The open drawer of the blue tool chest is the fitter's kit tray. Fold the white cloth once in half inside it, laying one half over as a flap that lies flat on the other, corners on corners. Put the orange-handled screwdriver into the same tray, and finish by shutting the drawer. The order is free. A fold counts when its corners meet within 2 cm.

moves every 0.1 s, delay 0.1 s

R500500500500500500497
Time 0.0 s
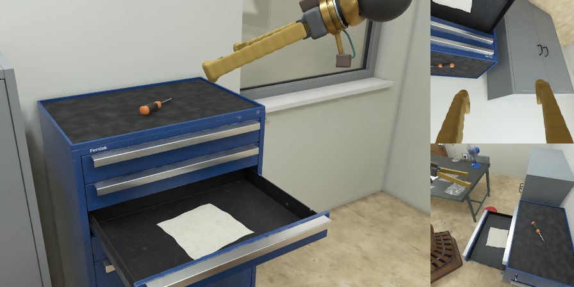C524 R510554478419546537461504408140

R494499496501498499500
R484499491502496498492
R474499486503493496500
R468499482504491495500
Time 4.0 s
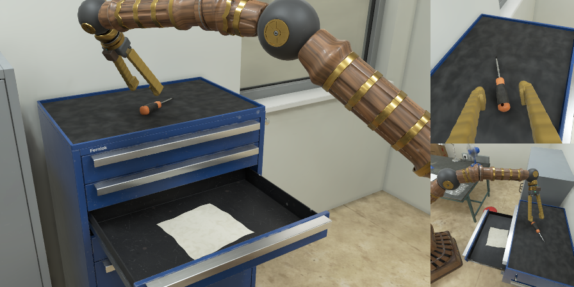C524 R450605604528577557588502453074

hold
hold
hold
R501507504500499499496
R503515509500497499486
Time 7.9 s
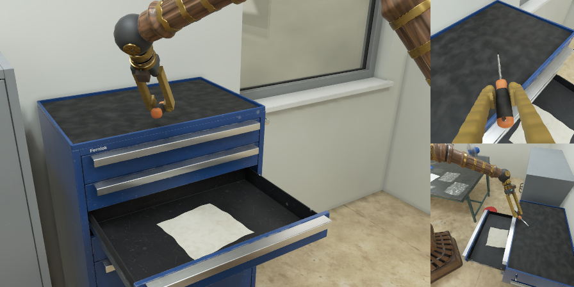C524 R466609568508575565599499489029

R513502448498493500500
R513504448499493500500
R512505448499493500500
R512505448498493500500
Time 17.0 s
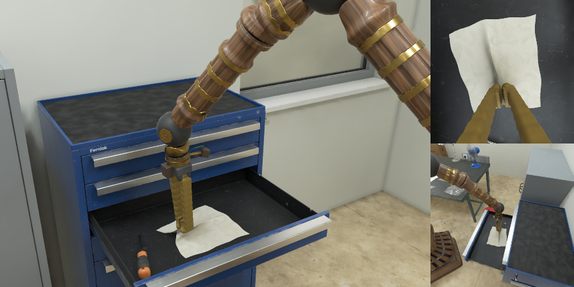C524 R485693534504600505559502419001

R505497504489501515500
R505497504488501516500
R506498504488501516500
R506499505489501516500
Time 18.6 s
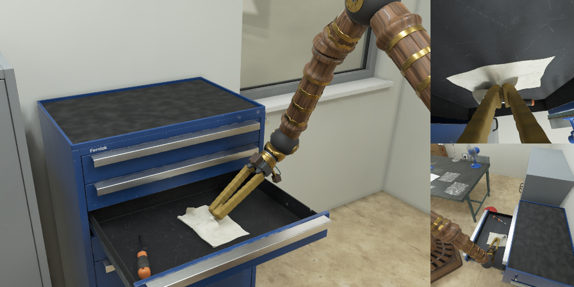C524 R509693553431557456554500416001

R518506514499500500518
R509504507
hold
hold
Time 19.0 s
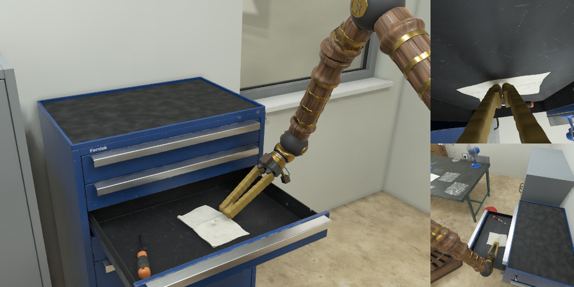C524 R516695558430556455554500416001

hold
R500500500
hold
hold
hold
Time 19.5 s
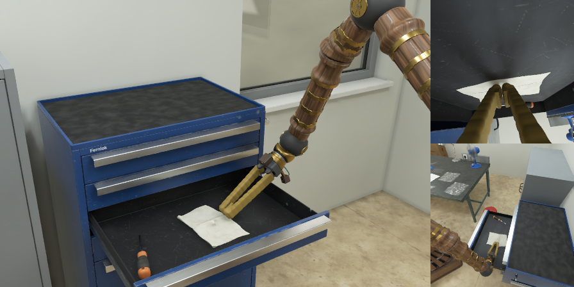C524 R516695558430556455554500416001

hold
hold
hold
R500498500
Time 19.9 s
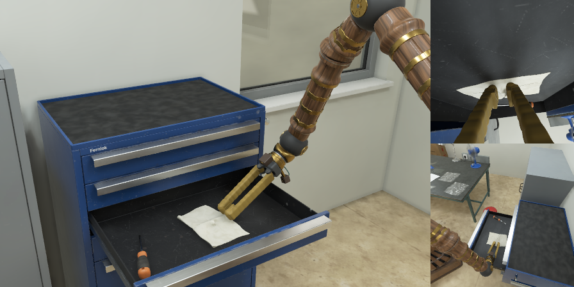C524 R516695558430556455554500416018

R502491502
R504483503501500500500
R501478501503500497503
R496478497505500493503
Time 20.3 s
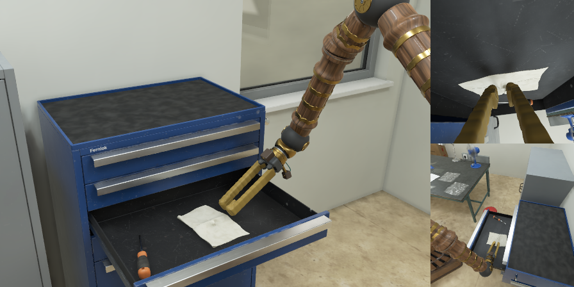C524 R517690559431557456554500416018

R490484492506500489503
R487490490507500488500
R485493489508500487500
R485493489509500487500
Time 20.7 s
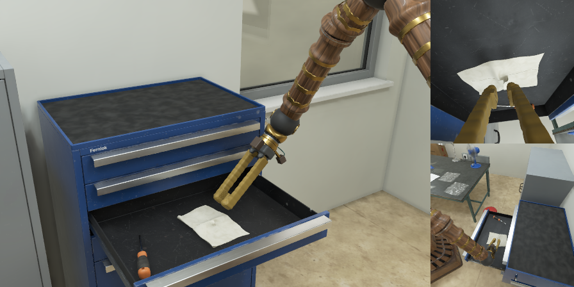C524 R512684556441571462554500416021

R488494491507500490500
R492495493505500493500
R496498496
R498499499501500499500
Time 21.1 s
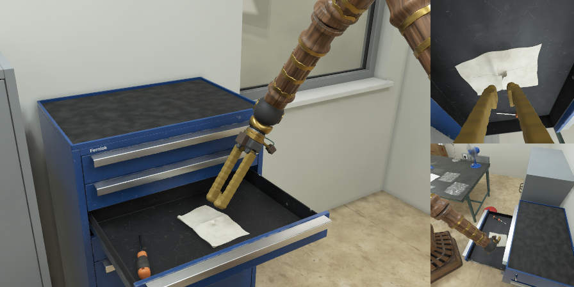C524 R507682552451582469554500416021

hold
hold
R497505497500500500504
R494512493500500500512
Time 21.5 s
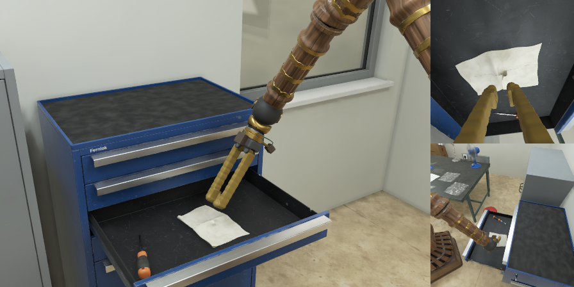C524 R507683551452582469554500416021

R491519490
R489524488500500500514
R491524490
R495520494
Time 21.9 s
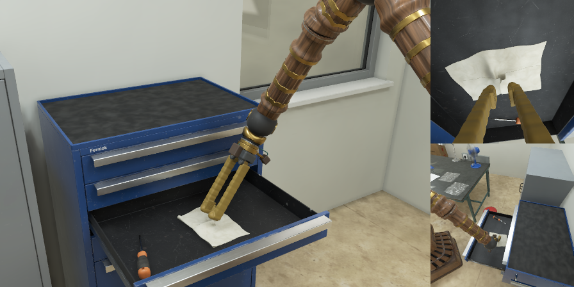C524 R503691547452582469554500416029

R498515497
R499509499
R500504500
hold
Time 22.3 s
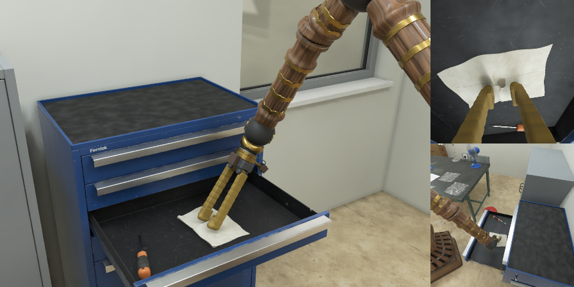C524 R502697546452582469554500416035

hold
R500499501500500500490
R500499500500500500464
hold
R500500500
